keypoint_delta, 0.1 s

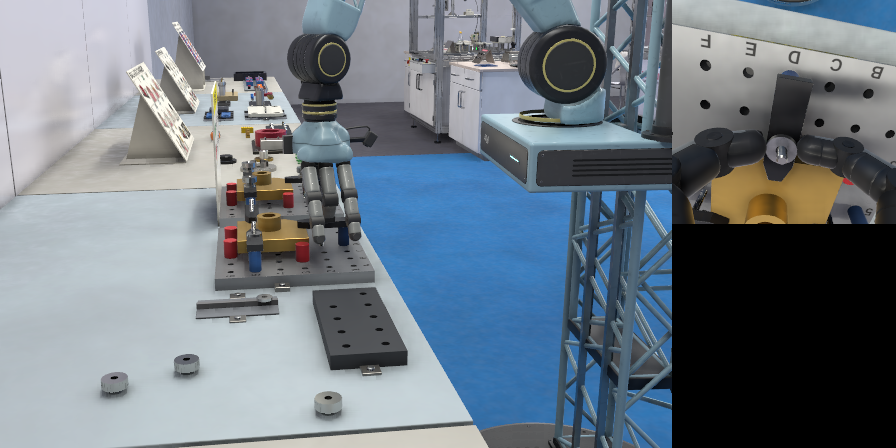R -29 357 1326, 0 100 0, 25 0 -97, 22, tips 0 -26 158, 30 110 169, 0 20 159, -30 110 169. Base. Camera 427, 0 27 96, 100 1 0

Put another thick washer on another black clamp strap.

R500500500498500509502500491t500494500i500501499m500506500r500501499 B500500500
